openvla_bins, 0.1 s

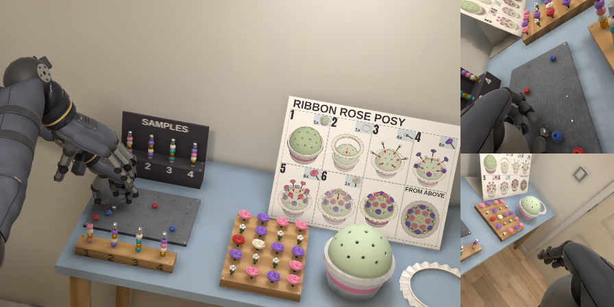R -238 38 1337, -11 82 56, 98 -1 21, 96, tips 15 -12 123, 21 106 124, 4 106 125, -13 107 122, -28 104 102. L -275 121 1819, -12 82 56, -98 1 -22, 9, tips 18 -30 106, 18 -64 107, 6 -44 74, -10 -41 66, -21 -39 60. Camera 1162, 11 -82 -56

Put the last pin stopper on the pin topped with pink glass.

128 128 128 128 128 128 255 128 128 128 128 128 128 128 128 128 128 128 128 128 128 128 128 131 130 128 128 128 16 128 127 128 128 129 128 128 128 128 128 128 128 128 128 128
